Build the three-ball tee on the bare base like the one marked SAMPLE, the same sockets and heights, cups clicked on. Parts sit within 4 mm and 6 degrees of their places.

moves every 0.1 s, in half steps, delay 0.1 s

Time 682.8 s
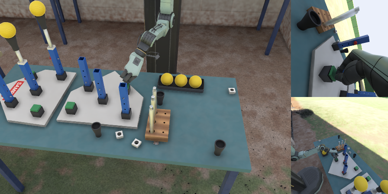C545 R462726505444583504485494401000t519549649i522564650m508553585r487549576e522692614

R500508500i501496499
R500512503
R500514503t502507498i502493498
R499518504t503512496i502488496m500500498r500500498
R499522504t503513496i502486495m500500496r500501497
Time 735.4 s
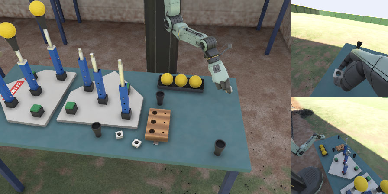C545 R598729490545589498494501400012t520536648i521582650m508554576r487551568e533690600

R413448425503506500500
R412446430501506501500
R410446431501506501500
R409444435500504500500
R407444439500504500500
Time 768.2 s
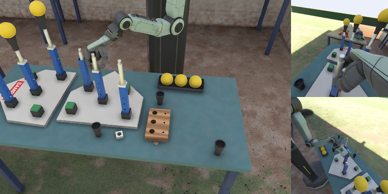C545 R430687486493589456401499514016t521533648i520584650m508554576r487551567e528671559

Rt499490500i500508500m500499506r500498505
Rt499490501i500506500m500500507r500497508
Rt499494501i500502500m500500507r500498509
Rm500500507r500499507
Ri500498500m500499506
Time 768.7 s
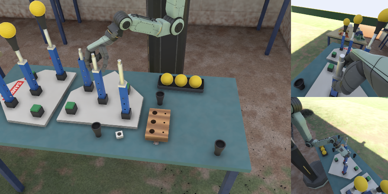C545 R430687486493590456401500514029t520523648i520590650m508554584r487549576e528671559

Ri500498500r500500502
Rm500500502r500500501
Rm500500501
R501498507
R503496523
R507494535
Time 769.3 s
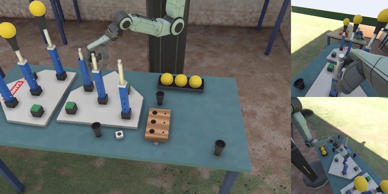C545 R430687487493589456401500514028t520523649i520588650m508553589r487548579e528671559

R507492538
R505492534501500499500
R505494526
R503496517
hold
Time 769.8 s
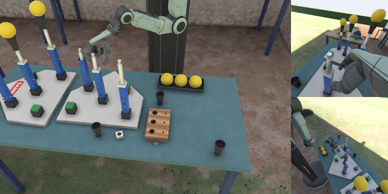C545 R432685496494590456401500514028t520523649i520588650m508553589r487548579e532671562

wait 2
Ri500501500m500500501
Rt499493501i501510502m499502509
Rt499480502i504521502m498511535
Rt500470500i508529500m497544555
Rt500471497i508523498m500567547
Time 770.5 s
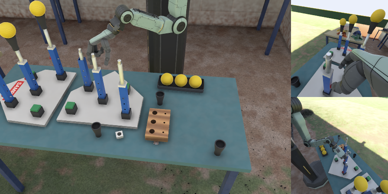C545 R432685496494590456401500514041t519516650i521599652m507554603r487548579e532671563

Ri507516497m502553523
Rt500492498m503530503
Rm502513500
hold
Rm500504500
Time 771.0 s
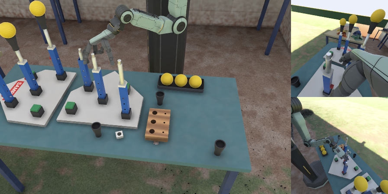C545 R432685496494590456401500514115t519487647i531625649m508622649r487548579e532671563

hold
R499482499503498500500t500509501i500493501m500496500
R496452496506496500500t500512501i500490501m500493500
R492422489513494499500t500514501i500488501m500490500
R489402480517492497500t500511500i500490500m500489500
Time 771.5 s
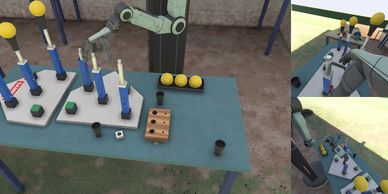C545 R432680496494591458401500513106t519495648i531618650m508622650r487548579e529671561

R491402459520490497500t500511500i500490500m500489500
R497420428523486497500t500511500i500489500m500489500
R504454401523484495500t500511500i500489500m500489500
R514498386521486493500t500511500i500489500m500489500
R521532384520488495500t500503500i500490500m500489500
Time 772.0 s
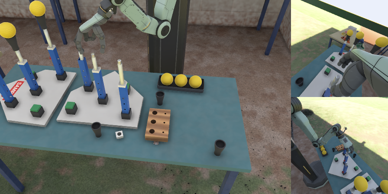C545 R430659481500597475400501502071t519512649i531601650m508604650r487548579e507664540

R527550390517488497500t500502500i500495500m500495500
R528558394514490497500t500502500i500497500m500495500
R528566397513490499500m500497500
R528574403511490500500i500498500m500498500
R529582410511490500500t501513499i499493499m500494499r500500498
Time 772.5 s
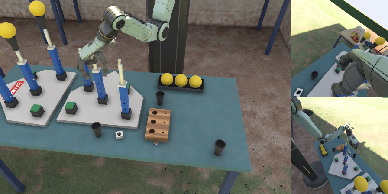C545 R437672452506600493400505492054t519519649i531592650m508593650r487548579e506658523

R532590421507490502500t500502500i500500499m500499500r500500501
R536598437503490503500t500499500i500502500r500500501
R537606452501490504500
R539614468500490506500
R537616481497492506500
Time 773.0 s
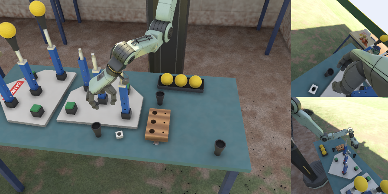C545 R446697432505600502402505483050t520522648i531591650m508591650r487548580e510656516

R535612491496492504500
R533602496496492504500
R525588500496492504500
R517572503
R506556503
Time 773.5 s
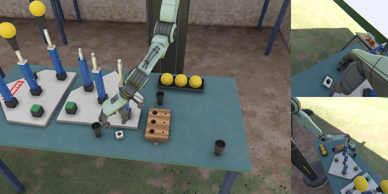C545 R455725428500600502403501475051t519521648i531592650m508591650r487548580e516658519

R500536500497500500500
R499516501
R500504503
hold
hold
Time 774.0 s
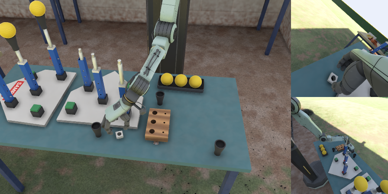C545 R456734429500600500403500475051t519521648i531592650m508591650r487548580e516658518

R500516500
R499532499
R499538499
R500534500
R501526499
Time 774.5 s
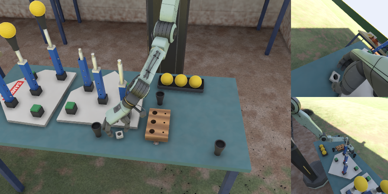C545 R456740428500600500403500475051t519521648i531592650m508591650r487548580e515657517

R501518499
R501510501
hold
hold
Rt500501500i500498500m500499500
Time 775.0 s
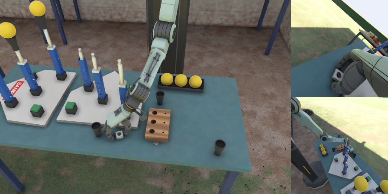C545 R456744428500600500403500475051t519521648i531592650m508591650r487548580e514656515

Rt500505500i500495500m500495500
Ri500495500
Rt500504500i500495500m500495500
Rt500503500i500495500m500495500
Rt500503500i500495500m500495500
Rt500503500i500495500m500495500
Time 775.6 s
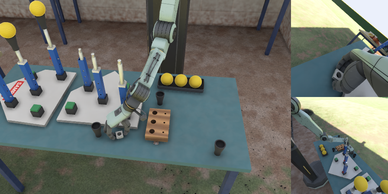C545 R456744428500600500403500475039t520526648i531585650m508585650r487548580e514656515

Rt500504500i500495500m500495500
Rt500504500i500495500m500495500
Rt500499500i500495500m500495500
Rt500509498i500496498m500496498r500500499
Rt502529492i498488496m499489495r500500497
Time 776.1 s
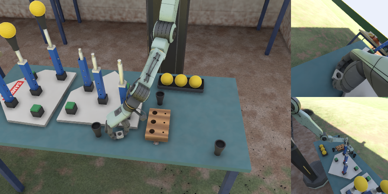C545 R456744428500600500403500475031t520528649i531578650m508578650r487548580e514656515

Rt505547482i497481493m499482491r500500496
Rt506549479i497477492m499479490
Rt506548478i497475491m499477489r500500496
Ri497474490m498476489
Rr500500497
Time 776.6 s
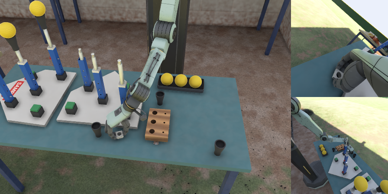C545 R456744428500600500403500475027t520532648i531578650m509578649r487548575e514656515

Rr500501497
hold
R500496500r500501497
R500476500
R497452500500502500500r500501497
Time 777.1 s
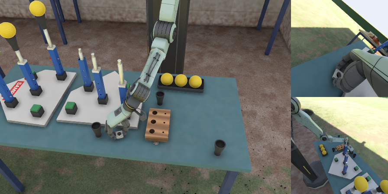C545 R456744428500600500403500475027t520532648i531578650m507578649r487549571e515656515

R493430501503504500500
R487414501506506500500
R479400507509506497500r500502499
R472390511509506497500
R464390518509508497500
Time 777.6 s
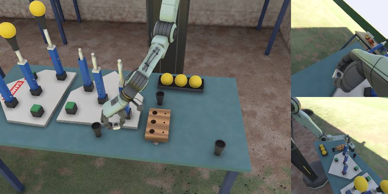C545 R454724429500600503402501479027t520532648i531578650m507578649r487551567e515658518

R457392525507508496500
R449398533506508494500
R440408545504506496500
R436416557501506496500
R437424567500508494500
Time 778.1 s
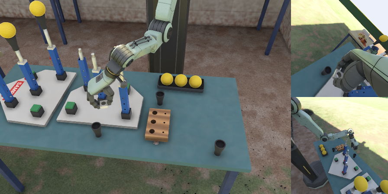C545 R441695438504600508401505485027t520532648i531578650m507578649r487552567e508655516

R438432574500508497500
R440436578499506499500
R440442584499506499500
R442444587497508500500
R444448591497510500500
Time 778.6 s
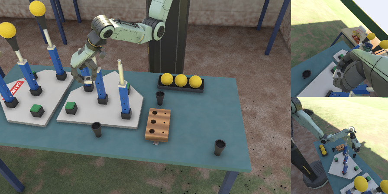C545 R425676458508600505401508491027t520532648i531578650m507578649r487552567e499655522

R447452594497510500500
R455460600497510503500
R465468604499510504500
R473474610499510504500
R480480614499510504500
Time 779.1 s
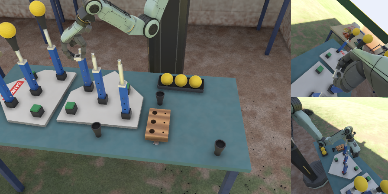C545 R411664485506600501400506500027t520532648i531578650m507578649r487552567e493656532

R484488613500512506500
R487492607500512506500
R492498595500510506500t505547478
R493506576501508504500
R497520542
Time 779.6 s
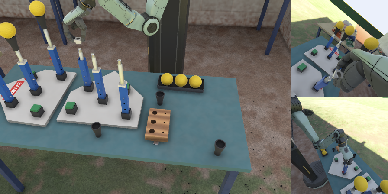C545 R407661515501600498401501510027t520532648i531578650m507578649r487552567e495661545

R500528514501502501500
R501522501
hold
hold
hold
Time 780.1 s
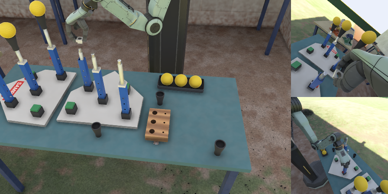C545 R407666521500600499401500512027t519532648i531578650m507578649r487552567e498663548

R499498487
R499498473501500499500
R499502465504500499500
R500506463
R500508466503500500500
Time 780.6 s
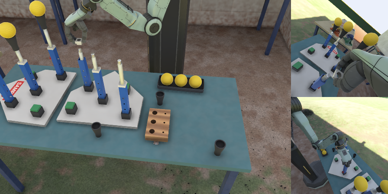C545 R406666516500600500401500512027t519532648i531578650m507578649r487552567e497662546

R500508475
R500510486
R499510496
R500512500
R500514500
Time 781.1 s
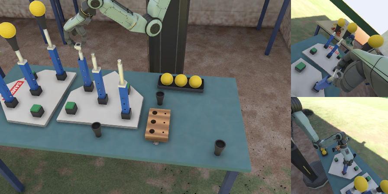C545 R406668510500600502401500513027t519532648i531578650m507578649r487552567e497662544

R500516500
R500516500
R499512501
R496510501
R496512501
